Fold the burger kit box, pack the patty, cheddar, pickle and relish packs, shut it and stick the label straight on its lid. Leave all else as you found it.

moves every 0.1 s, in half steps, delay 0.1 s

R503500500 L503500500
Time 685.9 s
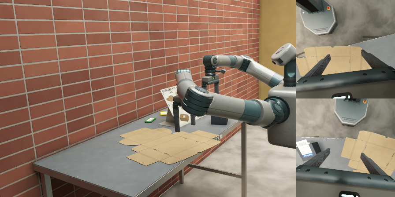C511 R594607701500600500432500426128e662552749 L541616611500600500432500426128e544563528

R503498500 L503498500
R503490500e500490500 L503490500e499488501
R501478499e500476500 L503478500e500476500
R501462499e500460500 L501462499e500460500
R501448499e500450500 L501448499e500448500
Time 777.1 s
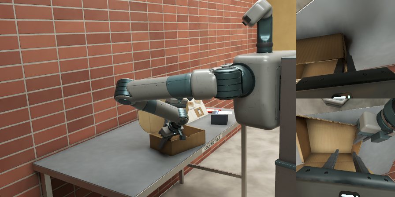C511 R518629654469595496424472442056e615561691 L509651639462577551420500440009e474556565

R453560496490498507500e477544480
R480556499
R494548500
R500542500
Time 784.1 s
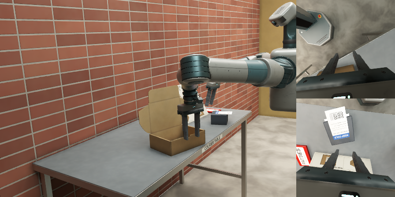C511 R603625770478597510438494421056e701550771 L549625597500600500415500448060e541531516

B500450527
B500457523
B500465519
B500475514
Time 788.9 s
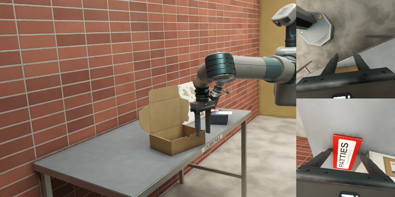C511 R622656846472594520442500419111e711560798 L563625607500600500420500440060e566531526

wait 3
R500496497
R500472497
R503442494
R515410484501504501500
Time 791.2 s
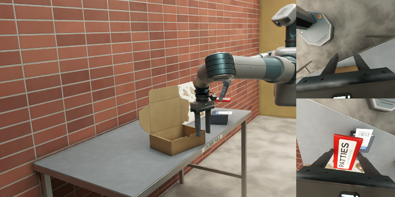C511 R628618779469594514462501408100e731549796 L563625607500600500420500440060e566531526

R447488349499448501500e396502510
R447492349499448501500e389500509
R448494347499448501500e384500505
R450498349499448501500e375502499
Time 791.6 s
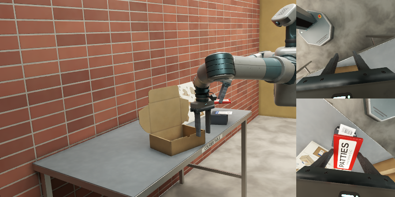C511 R620616756466594505488501401100e716549798 L563625607500600500420500440060e566531526

R451500347500448500500e366504495
R450504349500450500500e354506484
R447508351500454500500e351510478
R442510353499458501500e346508467
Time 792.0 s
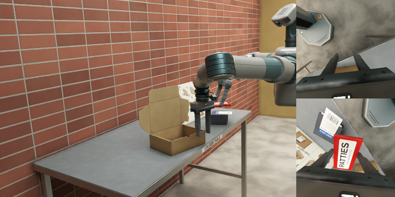C511 R611617733467594496515501401100e695549798 L563625607500600500420500440060e566531526

R438512357499460501500
R431514361499464501500
R423514364499466501500
R414516372499472501500
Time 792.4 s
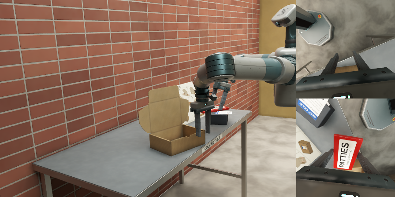C511 R601619711468594488535500406100e671551792 L563625607500600500420500440060e567531526

R408516378499474501500e361512421
R401516385499478501500e368510414
R394514391500480503500e378508413
R388516397500484503500e386514406
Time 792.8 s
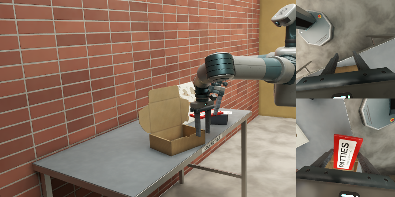C511 R587621693471594484548500412100e649553780 L563625607500600500420500440060e566531526

R383514403500486503500e394512404
R379514410499488501500e403512402
R375514416499490501500e411510402
R372514419500492503500
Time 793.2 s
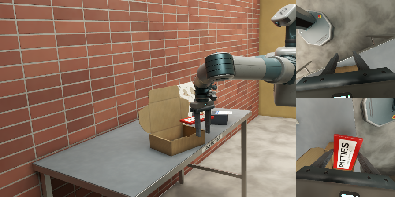C511 R566624676473594481555500417100e628555761 L563625606500600500420500440060e566531526

R371512420500492503500
R371512423500492503500
R376510429
R409508447498496504500
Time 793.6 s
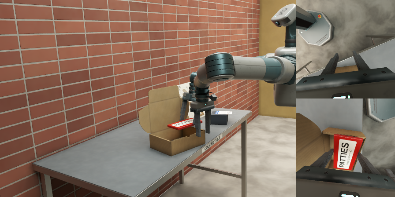C511 R546626664474595480559499419100e616557744 L563625606500600500420500440060e566531526

R446504470
hold
hold
R500498503
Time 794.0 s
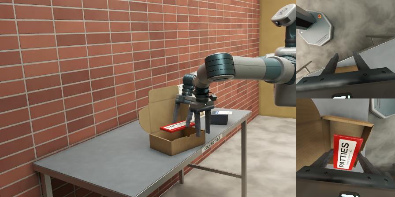C511 R539627660473594480560500420100e613558738 L563625606500600500420500440060e566531526

hold
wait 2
R504498504
hold
hold
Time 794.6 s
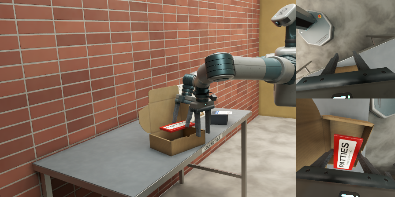C511 R539627660473594480560500420100e613558739 L563625606500600500420500440060e567531526

hold
hold
R504532502
R504564502e502530496
R504594502
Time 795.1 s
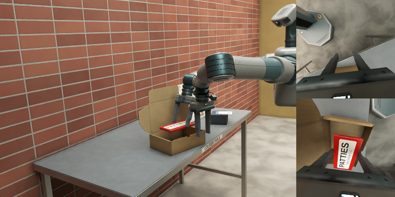C511 R539627660473594480560500420100e613558739 L563625606500600500420500440060e566531526

R501604501
R503606500
R503602500
R503588500
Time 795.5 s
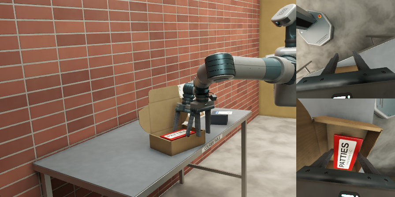C511 R539642660473594479560500420100e614567737 L563625606500600500420500440060e567531526

R503570500
R503542500
R503522500
hold
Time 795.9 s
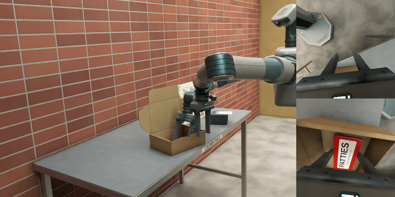C511 R539655660473594479560500420100e615575735 L563625606500600500420500440060e567531526

hold
hold
R503500500
hold
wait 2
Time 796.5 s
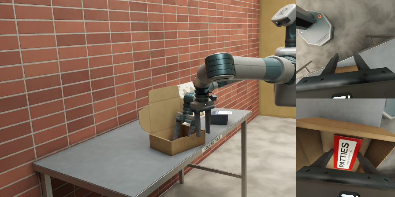C511 R540655660472594480560500420100e615575735 L563625606500600500420500440060e566531526

R501500501500500500511
hold
hold
hold
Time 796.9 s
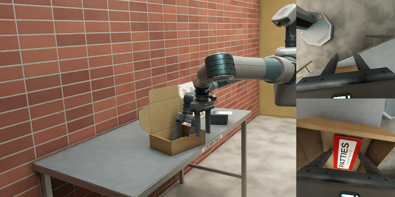C511 R539655660473594480560500420111e615575735 L563625606500600500420500440060e566531526

R503486500
R503446500
R504406499
R501374499
R508366500500504500500e492418518
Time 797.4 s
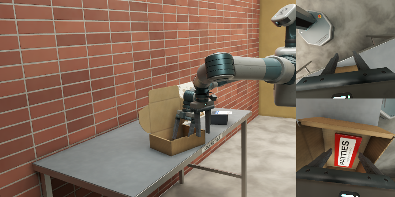C511 R539647660472594480560500420111e614569737 L563625606500600500420500440060e566531526

R525378504500516500500e499420525
R545398508500528500500
R563426510500540500500
R573446512500546500500
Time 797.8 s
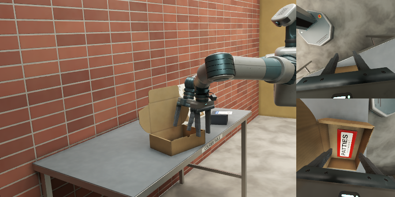C511 R542630661471594481555500416111e614560740 L563625606500600500420500440060e566531526

R577460514500550500500
R572472514499544499500
R549482510499532499500
hold
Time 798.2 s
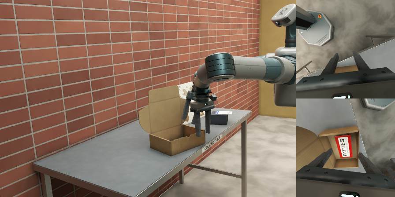C511 R554622663467594490530500405111e616555745 L563625606500600500420500440060e567531526

hold
hold
hold
hold
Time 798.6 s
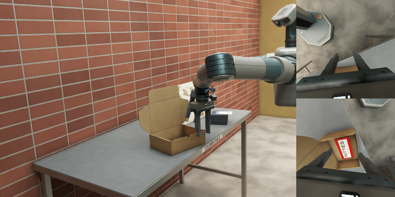C511 R556621663467594491525500403111e616555745 L563625606500600500420500440060e566531526

hold
R503500500
B500496505
B500488514
B501478526
B501468538
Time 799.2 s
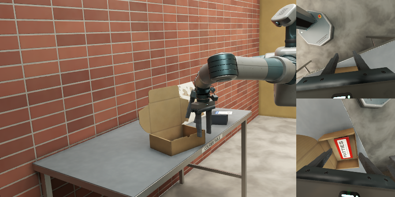C511 R556621662467594491528500404111e615554745 L565625605501600500422501438060e569531525

B502458549
B503450558
B504444566
B504439573
